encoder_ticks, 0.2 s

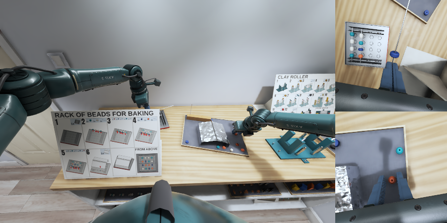R joints 88 60 -123 84 -107 37 42, 538 -416 33, 40 -4 -92, -8 -100 1, 24. L joints 95 18 -107 63 -70 70 -43, 581 73 171, 2 -20 -98, -100 -9 0, 0. Torso joints 484. Base. Camera 114 -4 570, 76 -3 -65, -4 -100 0
3048,2727,654,3003,834,2466,2524,24,3130,2250,832,2769,1246,2841,1554,0,484,0,0,2048

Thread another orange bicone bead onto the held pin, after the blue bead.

3034,2719,654,2993,828,2454,2529,24,3130,2250,832,2770,1246,2841,1554,0,484,0,0,2048
